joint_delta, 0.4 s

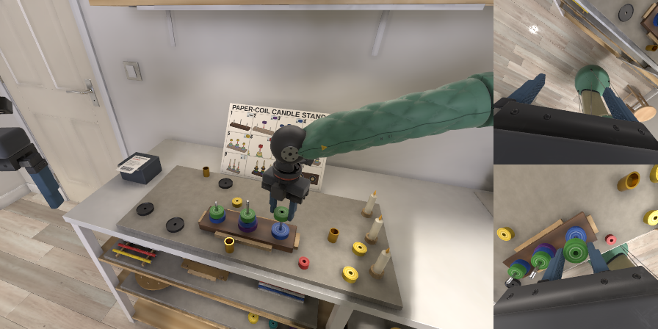R joints 112 41 -117 126 -84 71 -63, 601 -116 129, 0 0 -100, -61 -80 0, 43. L joints 124 81 -98 140 -67 102 -119, 446 364 326, 0 0 -100, 0 -100 0, 110. Torso joints 606. Camera 149 -1 585, 83 -3 -55, -4 -100 0

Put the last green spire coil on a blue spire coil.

R494499498499493497501490
